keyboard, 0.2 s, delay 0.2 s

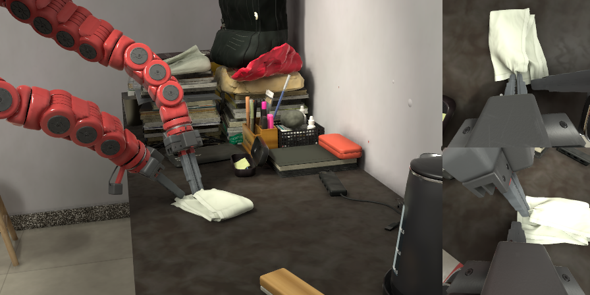R -123 457 1199, 54 73 42, 62 0 -78, 0. L -79 457 1213, 25 89 -38, -83 0 -55, 3. Camera 474, -1 28 96, 100 5 0

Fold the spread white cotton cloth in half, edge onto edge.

R> a3 s3 L> x1
